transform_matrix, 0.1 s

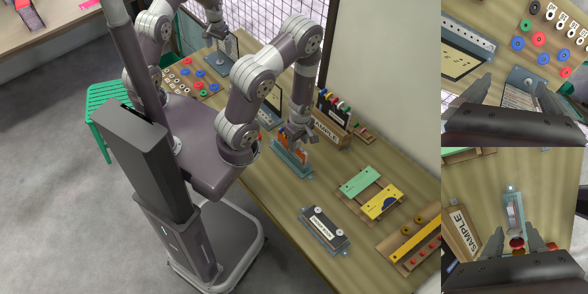R 300 -264 135, 2 -1 -100, -95 31 -2, 46. L 527 265 188, 0 0 -100, 0 100 0, 94. Base. Camera -425 -610 1239, 41 42 -81, 60 -79 -11
right matrix: -0.308 -0.951 0.020 0.300 -0.951 0.308 -0.007 -0.264 0.001 -0.021 -1.000 0.135; gripper: 0.046
left matrix: -1.000 0.000 -0.002 0.527 0.000 1.000 0.000 0.265 0.002 0.000 -1.000 0.188; gripper: 0.094
base: 0.000 0.000 0.000

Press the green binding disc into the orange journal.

right matrix: -0.308 -0.951 0.020 0.303 -0.951 0.308 -0.006 -0.265 -0.001 -0.020 -1.000 0.164
left matrix: -1.000 0.000 -0.001 0.527 0.000 1.000 0.000 0.265 0.001 0.000 -1.000 0.188
